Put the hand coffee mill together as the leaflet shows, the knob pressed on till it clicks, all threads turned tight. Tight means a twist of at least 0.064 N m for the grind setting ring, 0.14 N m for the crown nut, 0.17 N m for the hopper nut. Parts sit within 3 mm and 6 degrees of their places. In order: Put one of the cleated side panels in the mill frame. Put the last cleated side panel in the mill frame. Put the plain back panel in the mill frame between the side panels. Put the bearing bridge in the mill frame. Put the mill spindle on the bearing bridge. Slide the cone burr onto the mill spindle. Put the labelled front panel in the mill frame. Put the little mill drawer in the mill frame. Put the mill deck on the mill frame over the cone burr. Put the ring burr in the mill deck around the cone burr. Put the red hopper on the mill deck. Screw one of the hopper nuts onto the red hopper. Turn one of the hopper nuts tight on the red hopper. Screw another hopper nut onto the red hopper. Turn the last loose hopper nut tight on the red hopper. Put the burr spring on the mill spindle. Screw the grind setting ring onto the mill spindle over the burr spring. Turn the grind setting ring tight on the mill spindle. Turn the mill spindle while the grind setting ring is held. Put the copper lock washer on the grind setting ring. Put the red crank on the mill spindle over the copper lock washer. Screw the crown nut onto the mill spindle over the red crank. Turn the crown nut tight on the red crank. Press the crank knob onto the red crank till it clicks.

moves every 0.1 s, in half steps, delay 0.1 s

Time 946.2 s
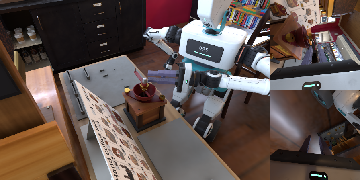C542 R553766578459588475489468406037e526655594 L510619405401501514499400500024e649616377

R466498493489534498500
R464498495489534498500
R464498495489534498500
R464496495489534501500
R464496495489534501500
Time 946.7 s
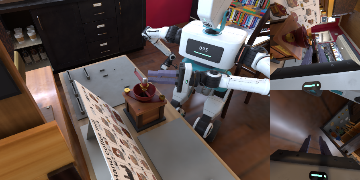C542 R543765577453586480459459419037e522653593 L510619405401501514499400500024e649616377

R466498493487534499500
R466498493486532501500
R464496495487532502500e488500492
R464496495486534504500
R464496492485532502500
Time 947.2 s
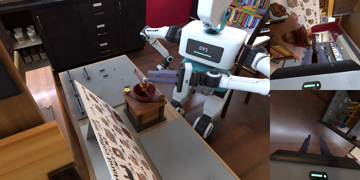C542 R533764575447584486436450441037e519652591 L510619405401501514499400500024e649616377

R467498494486530501500
R480498498492518500500
hold
R500500500
hold
R497500494503500503500
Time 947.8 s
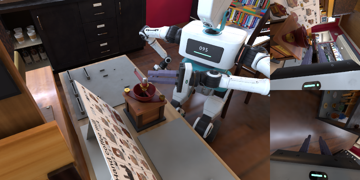C542 R528763574444582489428445458037e517651590 L510619405401501514499400500024e649616377

R477494471513500506500
R458490445524500509500
R449488435530500511500
R450486433532502510500
R450486433532502510500 L500500500
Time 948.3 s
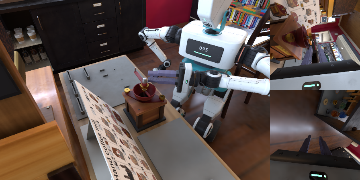C542 R520762564439579501431448449037e516653588 L510619405401501514499400500024e649616377

R450486433532500510500
R450486433531500507500
R451486432531502507500
R451484432531502507500e534578466
R449484435530502506500e547578467
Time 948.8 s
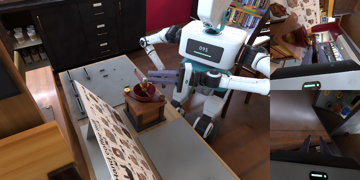C542 R506758545433570525434460436037e519669582 L510619405401501514499400500024e649616377

R447488449523500502500e538558470
R444492457514500496500e523536478
R441494460508500494500e517530478
R440496462507500495500e517530475
R442496463508500497500e517532469
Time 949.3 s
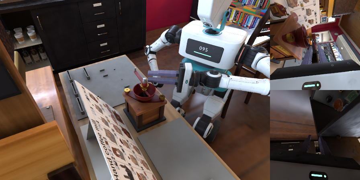C542 R491755531435565539433474431037e528684574 L510619405401501514499400500024e649617377

R446494464507500495500e515532465
R466496478e509520478
hold
hold
hold
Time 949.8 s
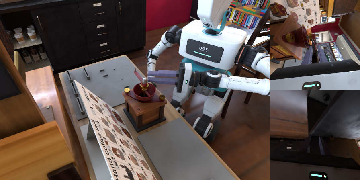C542 R480754524437565543431479430037e531690567 L510619405401501514499400500024e649617377

R488498492503498500500e507508490
R475498483504500498500e513518477
R466498478504500498500e511524467
R461496475506500497500e507524463
R461494475506500497500e505522459
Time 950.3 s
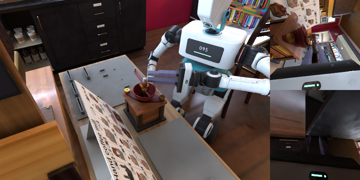C542 R475753521437564544432481429037e533693563 L510619405401501514499400500024e649617377

R462494474506500497500e505520456
R462496474506500497500e502518453
R459496474506500497500e501516452
R459496474504500496500e499514450
R463496475504500496500e499512450
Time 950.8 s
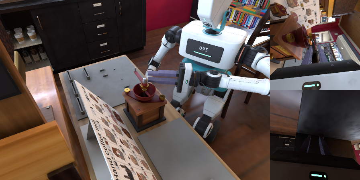C542 R464752513440564548431488429037e533699550 L510619405401501514499400500024e649616377

R468496479504500498500e502510453
R474498481503500500500e504508460
R485498489e503506479
hold
hold
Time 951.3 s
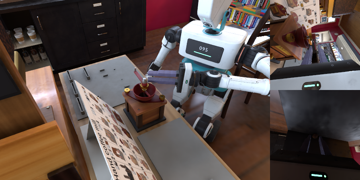C542 R457751508442564551430492429037e534701539 L510619405401501514499400500024e649617377

R500500500500500500500
R499502501
R490508508e508502497
R482512514e515506492
R481516518e518506492
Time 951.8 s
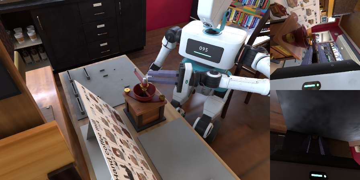C542 R455752509442564550430492429037e534701539 L510619405401501514499400500024e649616377

R481518518e515506492
R482516516e511504494
R484516515e508504494
R486514512e507502495
R492510506500498500500e505502494
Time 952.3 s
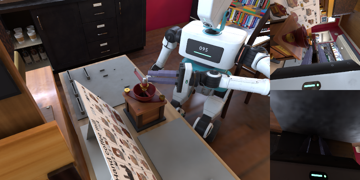C542 R450757514442564551430492429037e538703536 L510619405401501514499400500024e649617377

R496504504e504502496
R499502501
hold
hold
R500500500500500500463
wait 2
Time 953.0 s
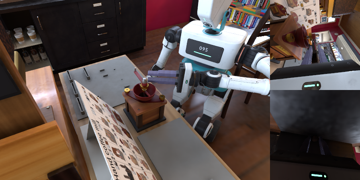C542 R449758515441564550430492429037e539703535 L510619405401501514499400500024e649617377

hold
hold
hold
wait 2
R507494495
R514488488
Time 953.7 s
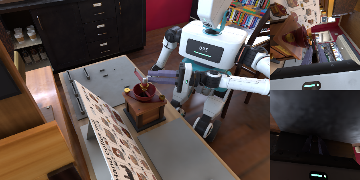C542 R449758515441563550430492429027e539703536 L510619405401501514499400500024e649617377

R518486484
R519484482
R520484483
R519484482
R516486485
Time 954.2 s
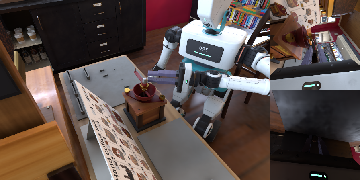C542 R454754510441564550431492429027e541704534 L510619405401501514499400500024e649617377

R512488487
R508494494
hold
hold
hold
Re489498503
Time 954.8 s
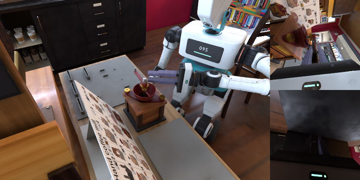C542 R457752508441564550430492429027e543704533 L510619405401501514499400500024e649617377

R499500499e478494512
Re467490519
R507500507
R525502517496500502500
R539504525494500503500e554510527
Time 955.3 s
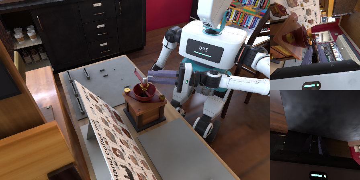C542 R458752509441564550431492429027e539703537 L510619405401501514499400500024e649616377

R544504529493500505500e565510527
R543504531495500506500
R541502529496500504500
R542504528494500503500
R542504528494500503500
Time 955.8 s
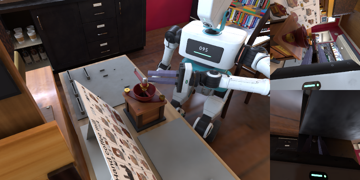C542 R470753516438564546431485429027e553704546 L510619405401501514499400500024e649617377

R542504528496500504500
R542504528496500504500
R544504529493500505500
R551504533493500505500
R557506535493500505500e546470553
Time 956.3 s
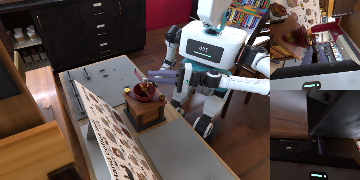C542 R482754525436564541432477430027e564701558 L510619405401501514499400500024e649617377

R559506540492500506500
R557506538492500506500
R558506537493500505500
R555508544489498503500
R544508556483498501500
